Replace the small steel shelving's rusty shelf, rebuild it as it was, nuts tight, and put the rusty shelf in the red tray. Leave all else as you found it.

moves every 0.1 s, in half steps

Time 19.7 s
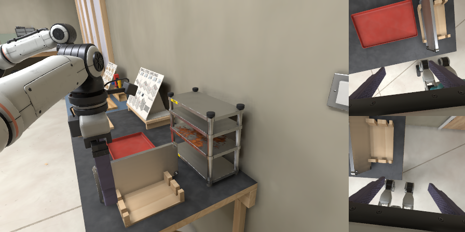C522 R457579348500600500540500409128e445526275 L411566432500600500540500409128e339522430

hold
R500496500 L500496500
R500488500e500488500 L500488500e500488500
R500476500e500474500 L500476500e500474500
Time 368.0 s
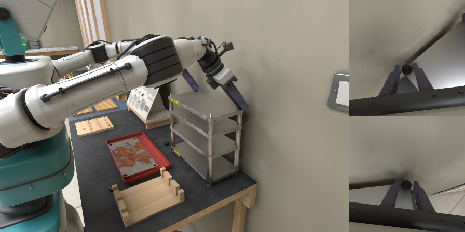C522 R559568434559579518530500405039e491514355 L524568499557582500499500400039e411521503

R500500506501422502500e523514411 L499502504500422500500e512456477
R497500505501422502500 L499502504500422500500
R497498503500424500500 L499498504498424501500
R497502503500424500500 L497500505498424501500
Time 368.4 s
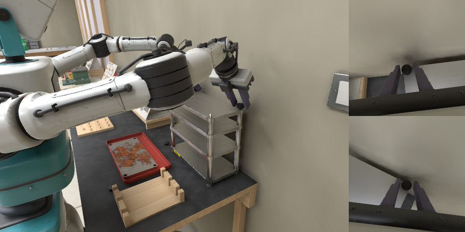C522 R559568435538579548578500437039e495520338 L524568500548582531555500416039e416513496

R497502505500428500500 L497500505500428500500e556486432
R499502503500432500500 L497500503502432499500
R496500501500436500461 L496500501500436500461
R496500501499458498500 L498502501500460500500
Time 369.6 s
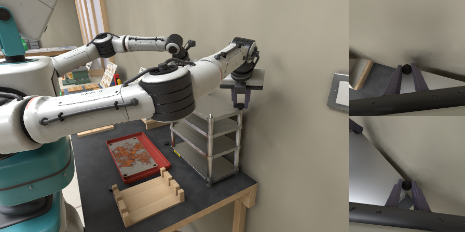C522 R558568435525579556591500459027e496525340 L523568501539582543574500433027e425512485

R503500497500570500500 L503500497498570501500e440498569
R505500496500574500500 L503500497500574500500
R505500496500578500500 L503500495500578500500
R503500495500580500500 L501500496500580500500
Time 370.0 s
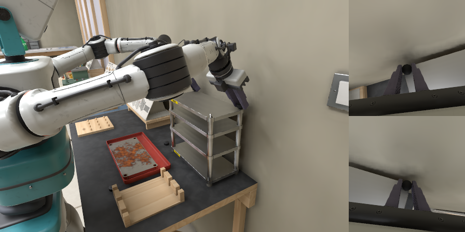C522 R559568434552579533554500416027e494517342 L524568500556582515525500403027e413515499

R503500495500580500500e476472585 L501500496500578500500
R503500495500578500500 L501500496500576500500
R503500495500574500500 L501498496500574500500
R502500493500568500500 L501498496503570501500
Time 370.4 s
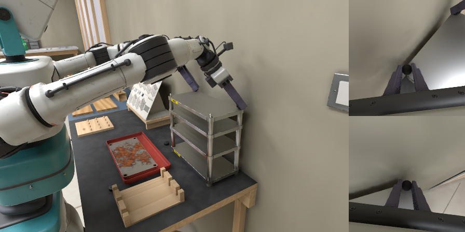C522 R559568433561579499499500400027e488514363 L524568499554582481469499405027e412524503

R501498496499546498500 L499498496502548499500
R499498498499518498500 L499500498502520499500
hold
R499498498500500500500
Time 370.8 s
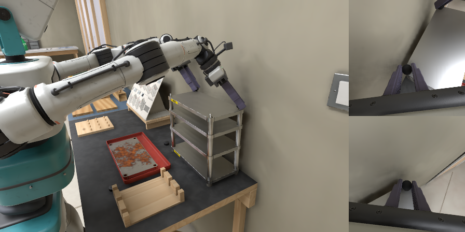C522 R559568433561579490484500401027e483517373 L524568498551582474454500411027e417526499

R500498500
hold
R500498500500500500512 L500500500500500500512
hold
hold
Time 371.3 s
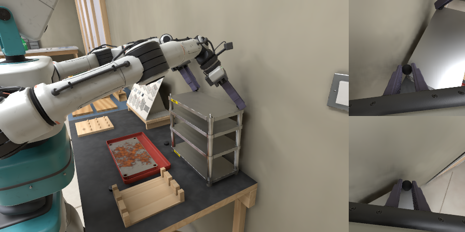C522 R559568433560579490484500401027e483517373 L524568499551582474454500411027e417526499

hold
hold
R498502501 L498500501
R500502500500490500500 L499500503500490500500
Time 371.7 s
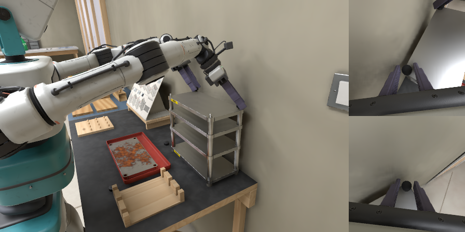C522 R559568433561579490484500401039e483517373 L524568498551582474454500411039e417526499

R501502502500464500500e530478434 L501500504500464500500
R501500502500442500500 L503498501500442500500
R499500503500432500500 L500498500500432500500
R499500504501426502500e530498401 L499500503500428500500
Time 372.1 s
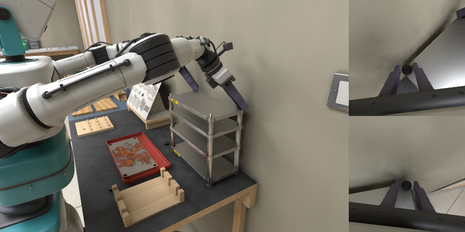C522 R559568434561578513522499402039e490513355 L524568499557582495491500400039e411522503

R497502505501424502500 L499500504500424500500
R497500505501424502500 L499500504498422501500
R497502503501424502500 L499500504498422501500
R499502503500424500500 L499500504500424500500
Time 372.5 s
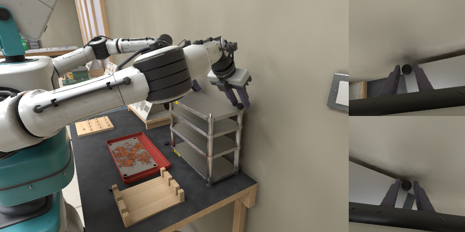C522 R559568435542579544572500431039e495519339 L524568500550582527547500412039e416515497

R499500503500428500500 L497500503500428500500
R497500503500432500500 L497500503499432498500
R495500504500434500461 L497502503500434500461
R496502501500456500500 L498500501500456500500
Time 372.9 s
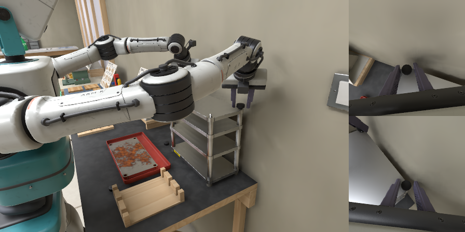C522 R558568435514579560597501477039e496527343 L523568501529582549586500449039e429515481

R498502501499482498500
hold
L500500500
L500500500500500500500
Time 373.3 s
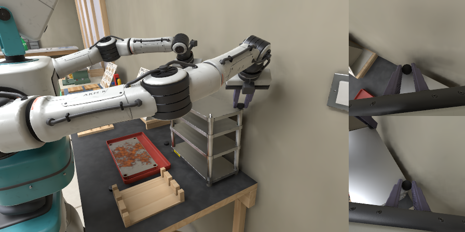C522 R558568435509579560599500485027e495527346 L523568501526582551589500455027e431516478

R502498499500502500500 L500500500500502500500
R504498499499524498500e504488465 L502500499500522500500e479486527
R504498499499550498500 L504500499500550500500
R505498496499564498500 L503500497500566500500
